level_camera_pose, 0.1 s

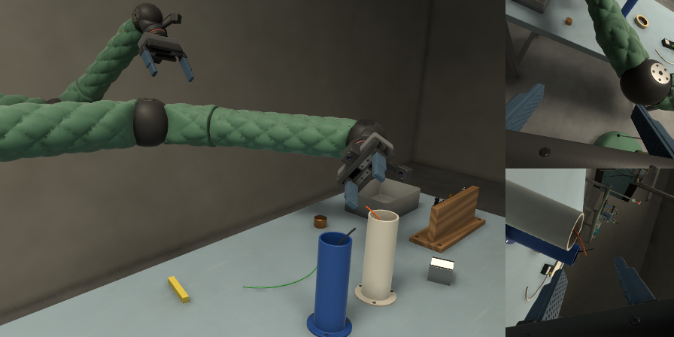R 196 289 774, -20 15 -97, 54 -81 -24, 60. L -216 167 1317, 41 66 -62, -70 -20 -68, 110. Camera 479, 0 31 95, 100 -1 0
R549572443480515403554419476060 L446542579541566438430480432110

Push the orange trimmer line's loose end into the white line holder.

R551564451480515403554419476060
